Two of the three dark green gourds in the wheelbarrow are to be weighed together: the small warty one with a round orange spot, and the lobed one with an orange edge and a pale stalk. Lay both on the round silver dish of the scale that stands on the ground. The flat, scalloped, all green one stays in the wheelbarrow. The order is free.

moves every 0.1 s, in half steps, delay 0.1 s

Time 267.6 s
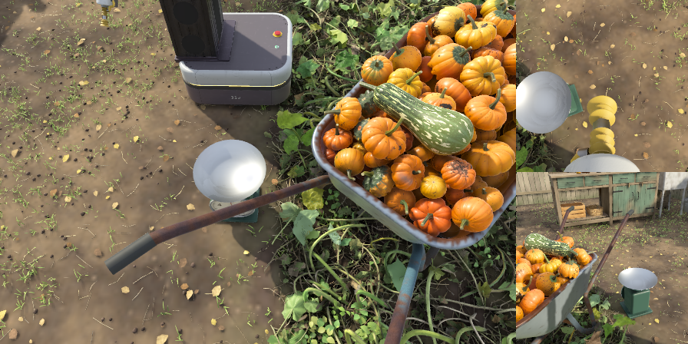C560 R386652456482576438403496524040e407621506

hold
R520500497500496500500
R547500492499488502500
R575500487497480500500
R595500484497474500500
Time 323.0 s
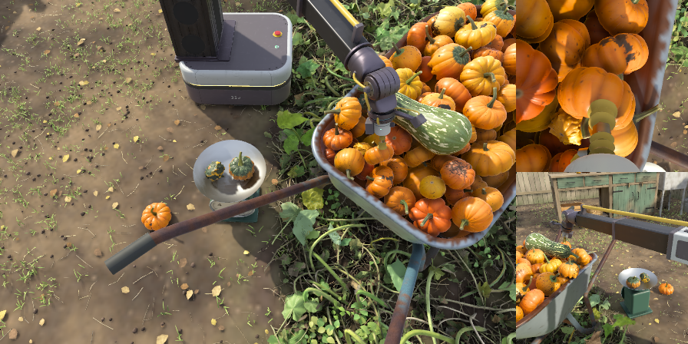C560 R575702381520592466459476412000e556657421

hold
R504508501504500505500
R506520502510500510500
R507526500513500512500
R504526501513500509500
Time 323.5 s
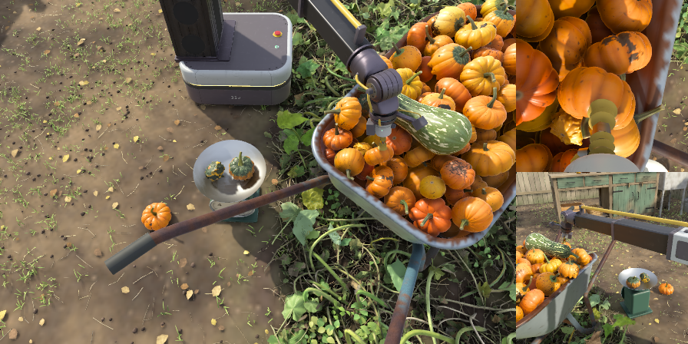C560 R576705381516594470460479411000e559659418

R505526503
R504524505
R502518504
R502516504
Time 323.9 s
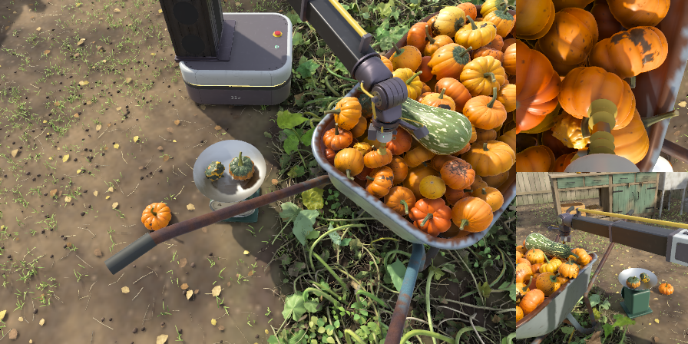C560 R577709382513596474461481410000e561662417

hold
R502512501502500501500
hold
hold
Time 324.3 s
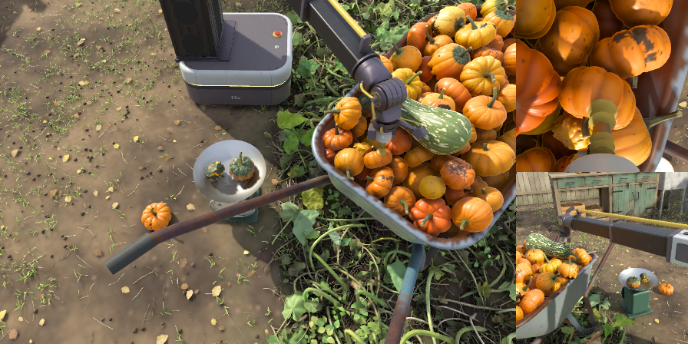C560 R577710382512596475461481410000e561663417

hold
hold
R502504501500500500530
R502498501
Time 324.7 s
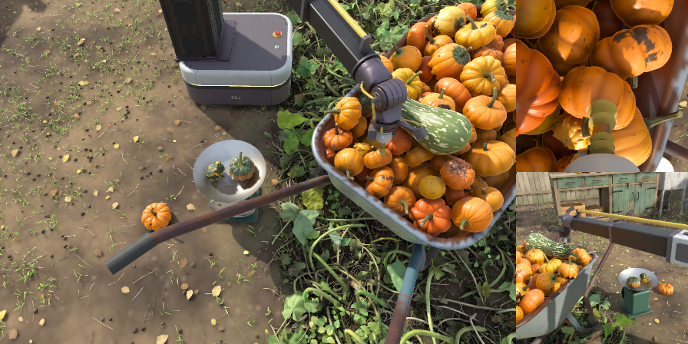C560 R577710382512596475461481410000e561663417

R500486503
R499472504
R495454507
R490442510
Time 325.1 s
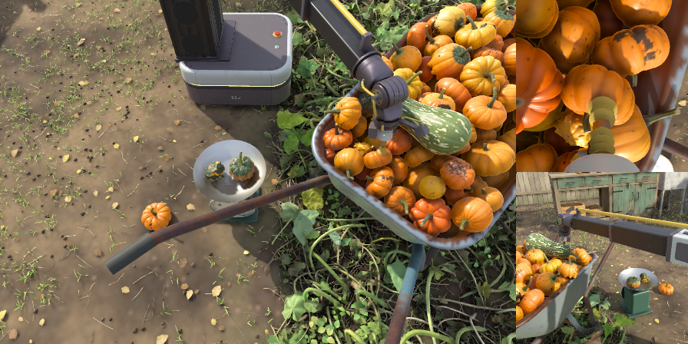C560 R577705383512596475461481410040e561658418

R473428517494496501500
R453422525490492503500
R432428533486486502500
R418436535483482503500
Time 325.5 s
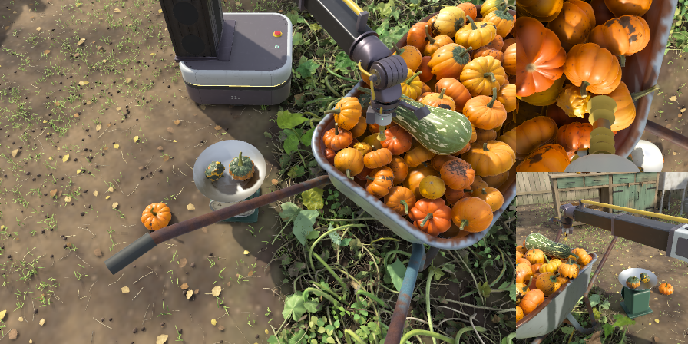C560 R570692387512595471464477410040e552645426

R406446536479482505500
R398456533479482505500
R395476531482482504500
R392494524485482507500
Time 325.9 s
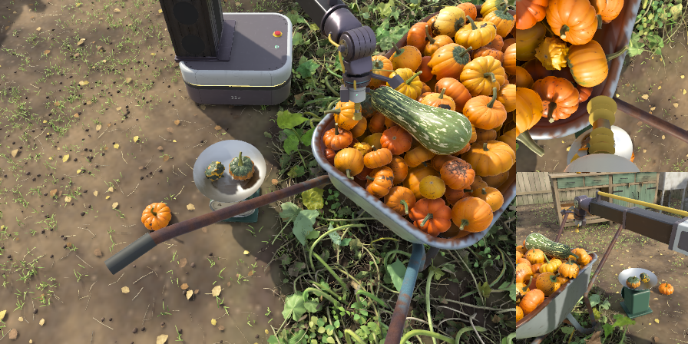C560 R550681394514590460477463410040e533640439

R390510517491484509500
R389522511498488513500
R389534507501488513500
R392542507501488513500
